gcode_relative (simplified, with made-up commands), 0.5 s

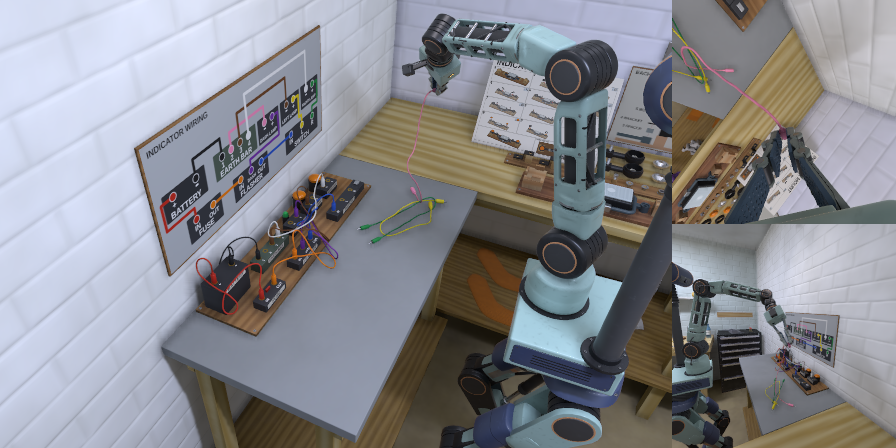R 437 -413 366, 12 -66 -74, 76 -42 49, 11. Base. Camera 147 967 1009, 31 -71 -63, -92 -40 0

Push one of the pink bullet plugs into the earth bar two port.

G91 G1 X5.7 Y37.6 Z108.1 A3.4 B-9.0 C-13.2 S0.0
